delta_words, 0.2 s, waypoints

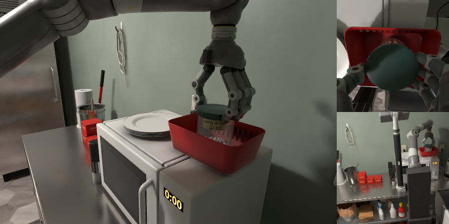R 134 146 532, 0 100 0, 64 1 -77, 99, tips 0 -63 176, 30 52 178, 0 59 178, -30 51 178. Camera 1502, 0 29 96, 100 -1 0

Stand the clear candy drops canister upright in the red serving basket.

R down 7 tipaway 0 close 15t500526498i500485499m500484500r500485499
